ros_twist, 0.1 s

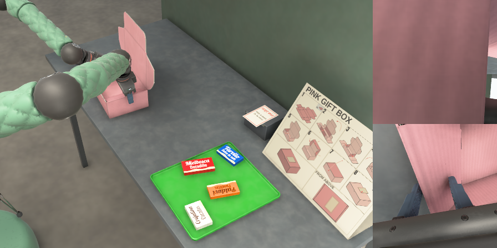R 805 -66 72, 14 23 -96, -4 97 23, 48. L 822 167 55, 79 1 -61, -2 100 0, 2. Base. Camera 438 -1348 1077, 33 67 -66, 90 -45 -1

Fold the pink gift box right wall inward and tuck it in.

right_twist: {linear: {x: 0.008, y: -0.017, z: -0.054}, angular: {x: -0.59, y: -0.38, z: -0.16}}
right_gripper: {position: 0.040}
left_twist: {linear: {x: 0.003, y: -0.002, z: -0.003}, angular: {x: 0.00, y: 0.00, z: 0.00}}
left_gripper: {position: 0.000}
cmd_vel: {linear: {x: 0.000, y: 0.000}, angular: {z: 0.00}}
